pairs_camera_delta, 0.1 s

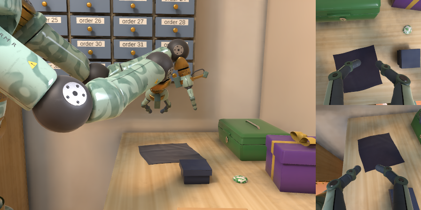R -4 15 750, -3 58 82, 100 1 3, 21, tips 0 -17 96, 0 16 97. L 110 3 834, 30 94 14, -6 16 -98, 22, tips 0 16 96, 0 -16 97. Camera 299, 1 -99 -16

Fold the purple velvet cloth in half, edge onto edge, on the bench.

R: position x=-1 y=+20 z=+3 rotation rx=+0.0 ry=+0.0 rz=+0.0 grip=+1 thumb thumb_x=+0 thumb_y=+0 thumb_z=+0 index index_x=+0 index_y=+0 index_z=+0 | L: position x=-1 y=+20 z=+3 grip=+1 thumb thumb_x=+0 thumb_y=+0 thumb_z=+0 index index_x=+0 index_y=+0 index_z=+0
